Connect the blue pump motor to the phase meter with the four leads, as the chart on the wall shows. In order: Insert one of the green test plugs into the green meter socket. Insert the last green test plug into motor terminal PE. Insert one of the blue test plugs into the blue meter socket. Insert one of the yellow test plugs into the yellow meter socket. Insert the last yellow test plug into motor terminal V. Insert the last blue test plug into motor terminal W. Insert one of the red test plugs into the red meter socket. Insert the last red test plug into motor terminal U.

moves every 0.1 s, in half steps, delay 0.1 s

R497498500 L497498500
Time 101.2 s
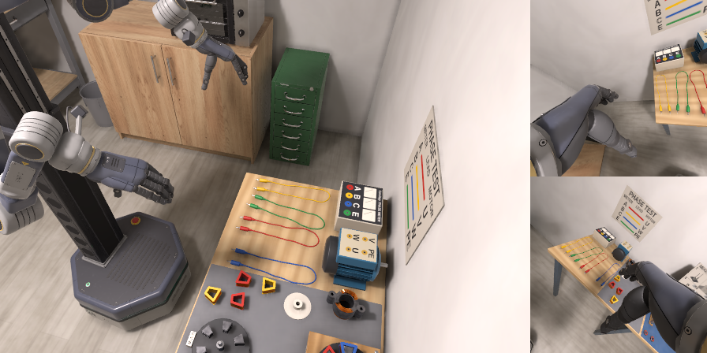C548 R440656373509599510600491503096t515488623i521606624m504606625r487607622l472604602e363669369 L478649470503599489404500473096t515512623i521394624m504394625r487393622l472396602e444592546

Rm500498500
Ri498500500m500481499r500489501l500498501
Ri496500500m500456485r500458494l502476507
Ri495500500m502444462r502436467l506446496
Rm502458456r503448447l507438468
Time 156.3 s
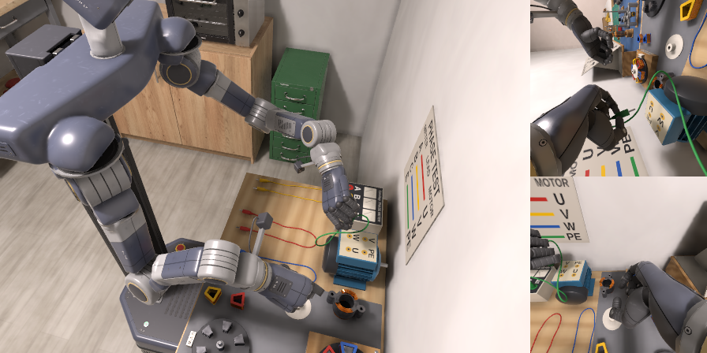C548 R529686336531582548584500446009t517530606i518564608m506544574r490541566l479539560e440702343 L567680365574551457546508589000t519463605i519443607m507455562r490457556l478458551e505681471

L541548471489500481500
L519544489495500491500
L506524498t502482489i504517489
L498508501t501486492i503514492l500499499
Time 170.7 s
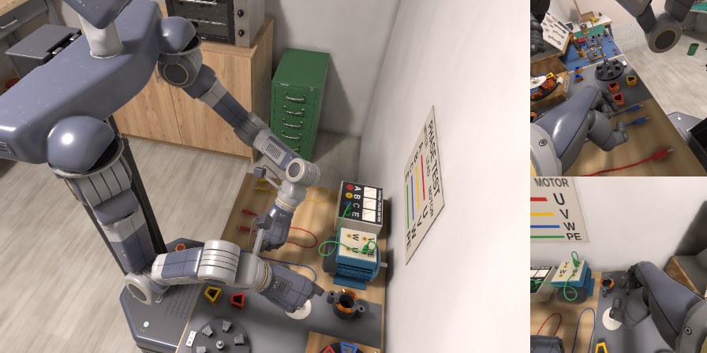C548 R529686336531582548584500446009t517530606i518564608m506544574r490541566l479539560e440702343 L499720378454588509521501598009t518470606i518435608m506456574r490460566l478461560e494691465

L487528503501498504500
hold
hold
L500498503
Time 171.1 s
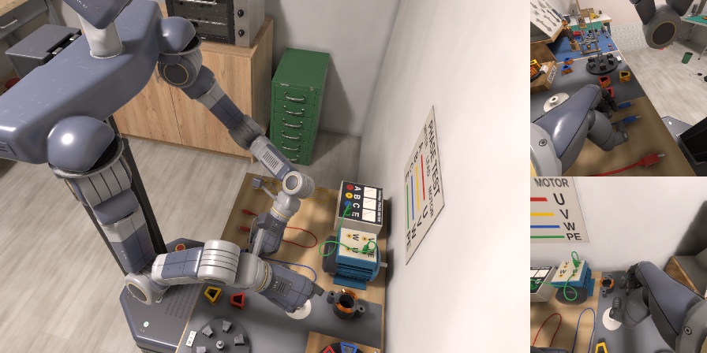C548 R529686336531582548584500446009t517530606i518564608m506544574r490541566l479539560e440702343 L496725379451586510520500598009t518470606i518435608m506456574r490460566l478461560e493692465

L497500503
L485510504500506500500t500497499i500504499m500500499r500500499l501500499
L475520508500512500500t500498500i500502500m500500501r500500501l501500500
L475530508500512500500t501495498i501505498m500500499r500500499l500500499
L482534507502508499500t500500501i500500501m500500501r500500501l500500501
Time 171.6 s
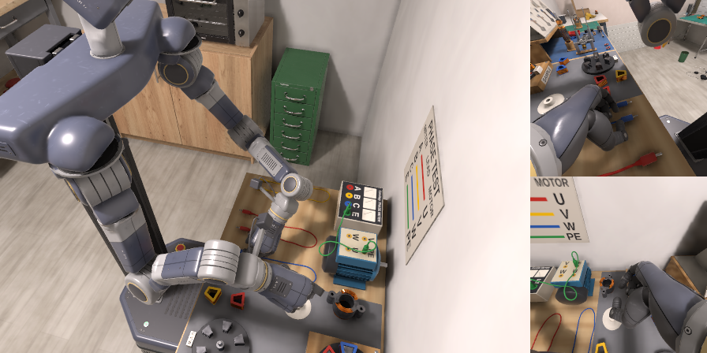C548 R529686336531582548584500446009t517530606i518564608m506544574r490541566l479539560e440702343 L493728380451586513526500597006t518468606i518437607m506457574r490460566l479461559e491693465

L492524506t500498499i500504499m500500499r500500499l500500499
L498512507t500502501i500499501m500500501r500500501l500500501
L501508507
L501508504t500502501i500498501
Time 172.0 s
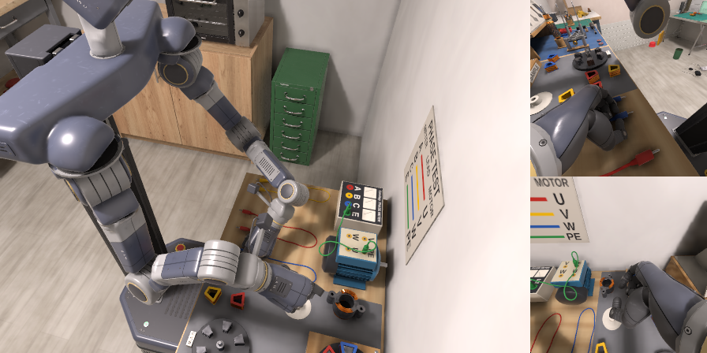C548 R529686336531582548584500446009t517530606i518564608m506544574r490541566l479539560e440702343 L492733381452587514528499596004t518467606i518439607m506457574r490460566l478461559e490694466

L498506501
L498506501
hold
hold
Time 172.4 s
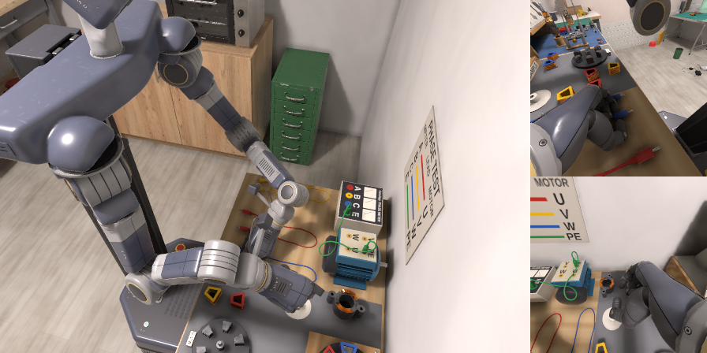C548 R529686336531582548584500446009t517530606i518564608m506544574r490541566l479539560e440702343 L492734381452587514528500596006t518468606i518437608m506457574r490460566l478461560e490694465

Lt499495500i500505500
hold
Li500505500
Lt500501500i500501500
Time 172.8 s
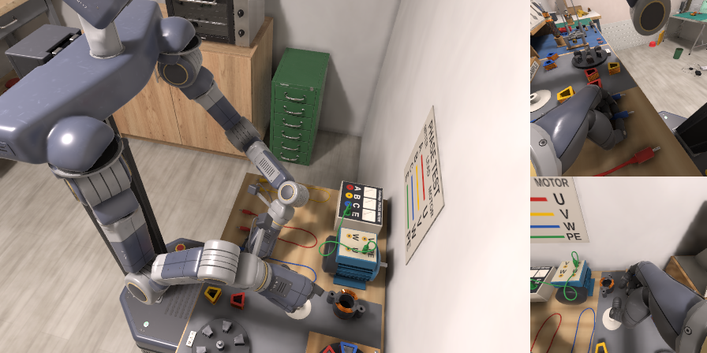C548 R529686336531582548584500446009t517530606i518564608m506544574r490541566l479539560e440702343 L492734381452587514528500596002t518465607i518440608m506457574r490460566l478461560e490694465

Lt501494496i502508496m500500498r500500498l501500498
Lt501486492i503515491m500500497r500500497
Lt502480488i504520487m500500497l501500497
Lt501484491i502515491m500500497r500500497l501500497
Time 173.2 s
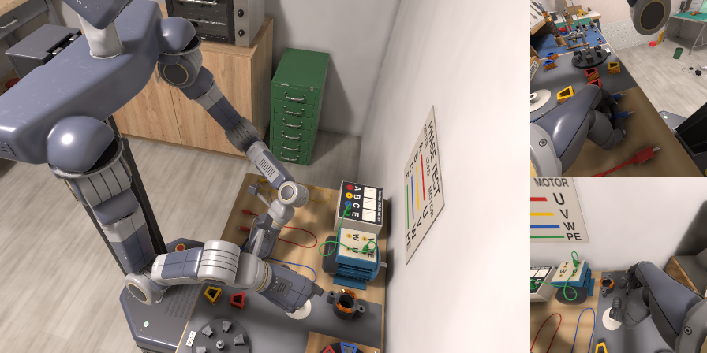C548 R529686336531582548584500446009t517530606i518564608m506544574r490541566l479539560e440702343 L492735381452587514528499596000t518464606i519443607m506457572r490460564l479461558e490694465

L498496501m500500497r500500497
L498492501t502483489i503517489m500500497r500500497l500500498
L498482501t502483490m500500497r500500497l500500498
L498472501t502488493i502513493m500500497l500500498
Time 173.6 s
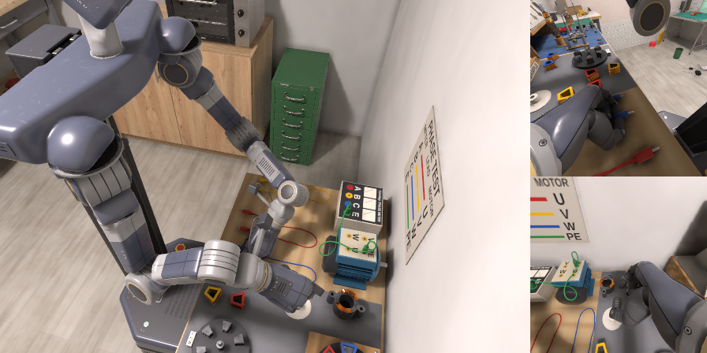C548 R529686336531582548584500446009t517530606i518564608m506544574r490541566l479539560e440702343 L492733381452587514528499596000t518464606i519443607m506456568r490460561l479461555e490694466

L498466501t501492496i501509496m500500497r500499497l500499498
L498464501i502509495m500500497l500499498
L498472501m500500497r500499498l500499498
Lm500499498r500499498l500499498
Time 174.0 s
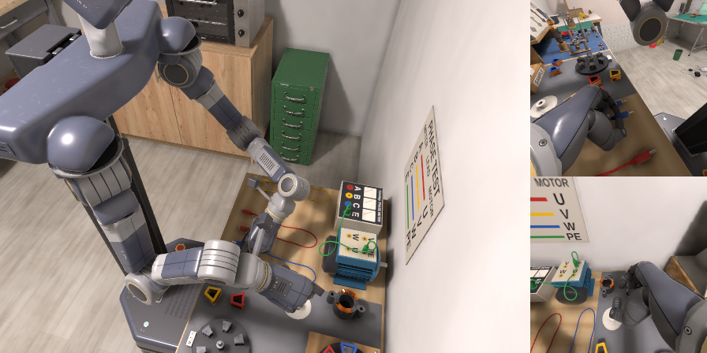C548 R529686336531582548584500446009t517530606i518564608m506544574r490541566l479539560e440702343 L492726381452587514528499596000t518464606i519443608m506456564r490459558l479459552e491693466

L498496501
hold
Lm500499499r499498499
L501488502497502497500
L505466503496502493500
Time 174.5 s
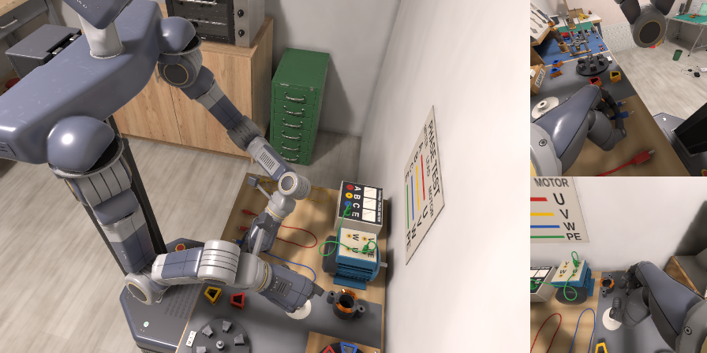C548 R529686336531582548584500446009t517530606i518564608m506544574r490541566l479539560e440702343 L492725381452587514528500596000t518464606i519443608m506455563r490458556l478459551e491693466

L522440505493506482500
L546420508487514466500e543466508
L564416511480518454500e547460513
L571424516476520450500e538466517
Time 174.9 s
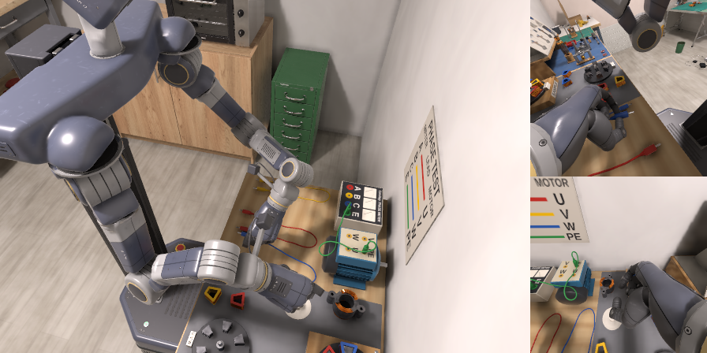C548 R529686336532582548584500446009t517530606i518564608m506544574r490541566l479539560e440702343 L500712382471595510535501594001t518464606i519443608m506455562r490457556l478459551e499687467

L575436518475522448500
L578444518472520448500
L581452521469520451500
L583458527467520452500
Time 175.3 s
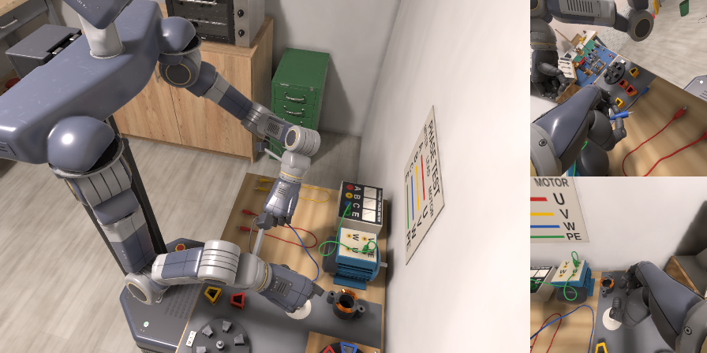C548 R529686336531582548584500446009t517530606i518564608m506544574r490541566l479539560e440702343 L519698384510599490550503586001t518464606i519443608m506455562r490457556l478459551e503683473

L588466530466518453500
L591474533463518453500
L594480541461518454500
L600486547460518458500
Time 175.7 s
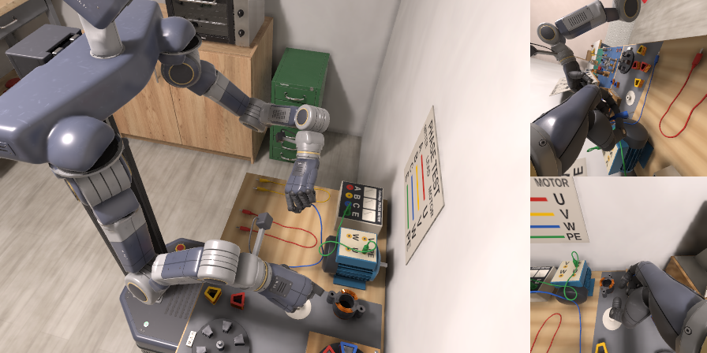C548 R529686336531582548584500446009t517530606i518564608m506544574r490541566l479539560e440702343 L540691390539583461564506577001t518464606i519443608m506455562r490457556l478459551e498686481

L600496554459518461500
L598506561461518463500
L588522564464514467500
L570546564474510475500e501498507
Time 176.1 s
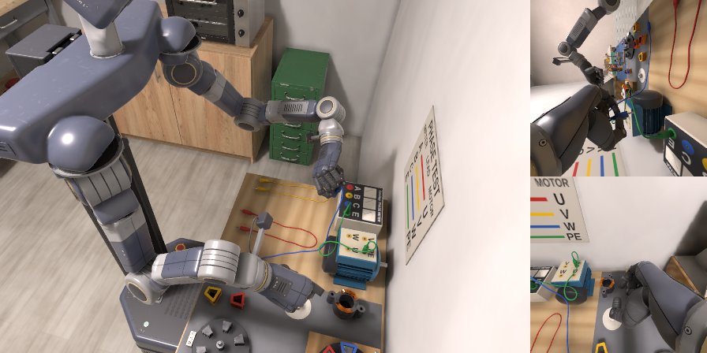C548 R529686336531582548584500446009t517530606i518564608m506544574r490541566l479539560e440702343 L563690401552554434575508566001t518464606i519443608m506455562r490457556l478459551e495688483

L547558549484506484500e504496505
L524556522494502492500
L507542502
hold
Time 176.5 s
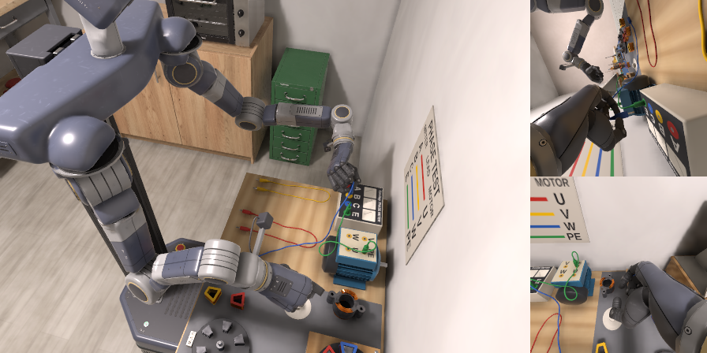C548 R529686336531582548584500446009t517530606i518564608m506544574r490541566l479539560e440702343 L572701409554542427578509562001t518464606i519443608m506455562r490457556l478459551e495688483

hold
hold
L497500500
hold
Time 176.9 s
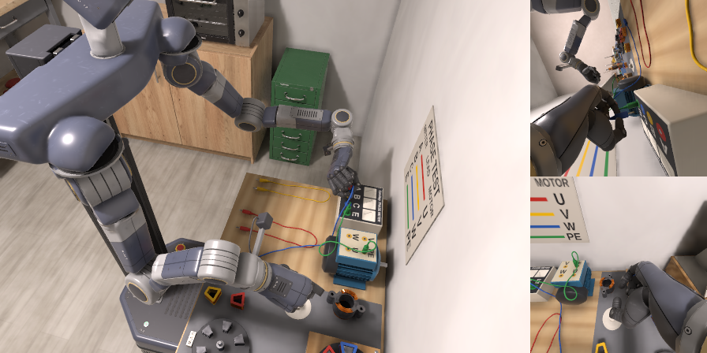C548 R529686336531582548584500446009t517530606i518564608m506544574r490541566l479539560e440702343 L572702409554542427578508562001t518464606i519443608m506455562r490457556l478459551e495688483

hold
hold
hold
L497508500t500492495
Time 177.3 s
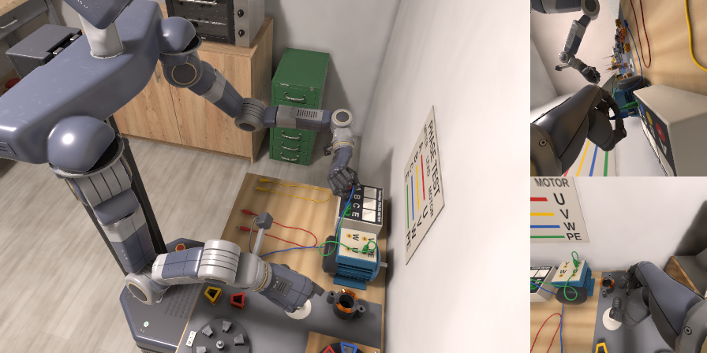C548 R529686336531582548584500446009t517530606i518564608m506544574r490541566l479539560e440702343 L572703409554542427578508562001t518464606i519443608m506455562r490457556l478459551e495688483

L497518500
L497516500
L499510498
L499508498
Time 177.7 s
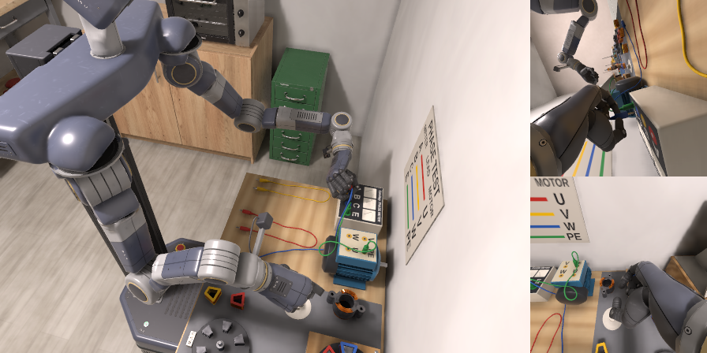C548 R529686336531582548584500446009t517530606i518564608m506544574r490541566l479539560e440702343 L572706409554542427578508562001t517465606i519443607m506455562r490457556l478459551e494688482

L498504501
L497502503
L497502500
L497502500
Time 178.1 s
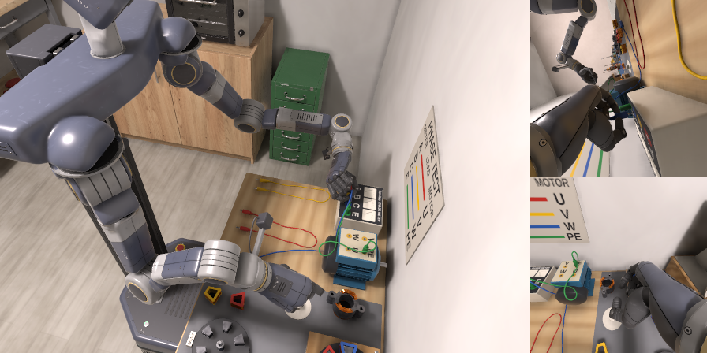C548 R529686336531582548584500446009t517530606i518564608m506544574r490541566l479539560e440702343 L572707409554542427578508562001t517465606i519443607m506455562r490457556l478459551e494689482

L498500501
hold
hold
hold
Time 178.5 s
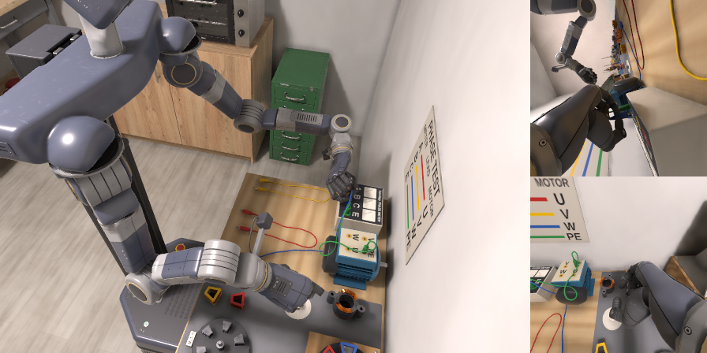C548 R529686336531582548584500446009t517530606i518564608m506544574r490541566l479539560e440702343 L572707409554542427578508562001t517465606i519443607m506455562r490457556l478459551e494689482

hold
L498498501
hold
hold
Lt501489494i502510494
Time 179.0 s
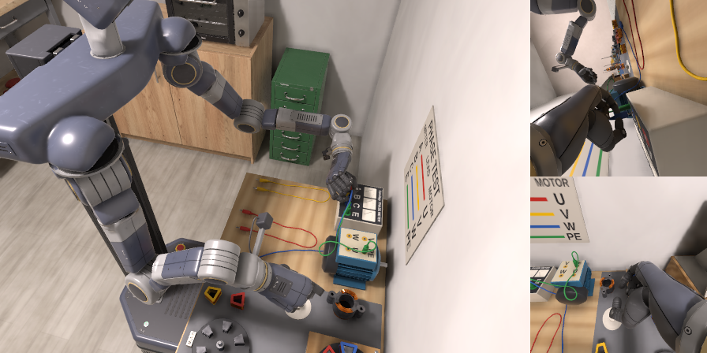C548 R529686336531582548584500446009t517530606i518564608m506544574r490541566l479539560e440702343 L572707409554542427578508562001t517465606i519443607m506455562r490457556l478459551e494689482

L500502503i502511494
L500506503t501488494i502512494
L501508504t501485492i501514492
L503510503t502483490i499517488
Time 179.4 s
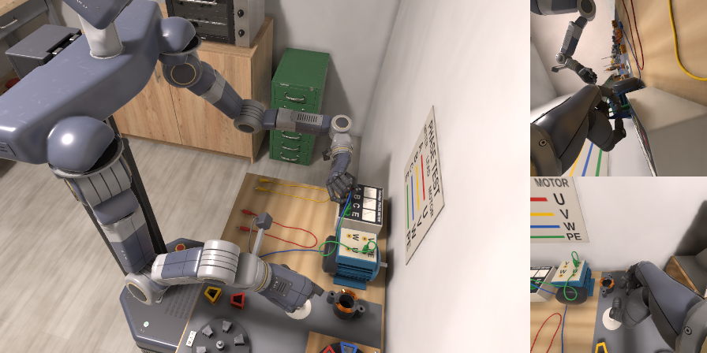C548 R529686336532582548584500446009t517530606i518564608m506544574r490541566l479539560e440702343 L572708408554542427578508562000t516463605i526442609m506455562r490457556l478459551e494688481

L505512506t504481489i497519486
L501512504i503520486l500499500
L500514503
L501516504t506479487i505522484
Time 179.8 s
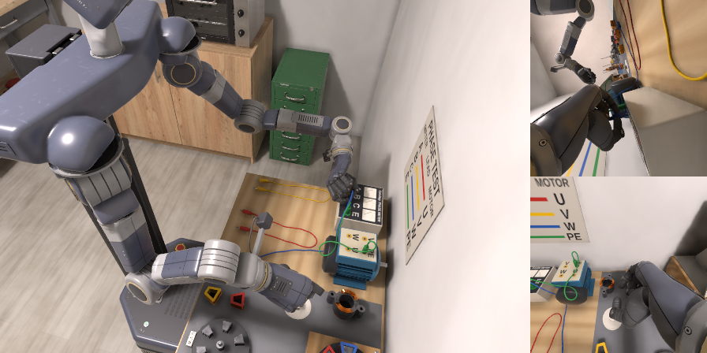C548 R529686336532582548584500446009t517530606i518564608m506544574r490541566l479539560e440702343 L573710409554541427578508562000t514463605i519442608m506455562r490457556l478458551e495688481

L504518505t507477484i506524481
L504520505t507476484i506525480
L504520507
L504520507t507477484
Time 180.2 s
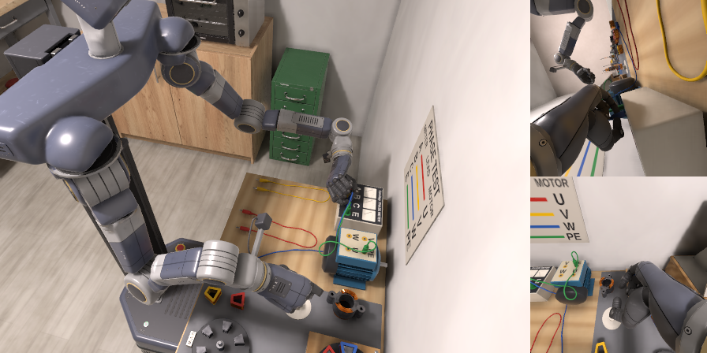C548 R529686336532582548584500446009t517530606i518564608m506544574r490541566l479539560e440702343 L573711409554541426578508562000t514462605i518441609m506455562r490457556l478458551e495688481

hold
L502508506
L500502503
L496496501
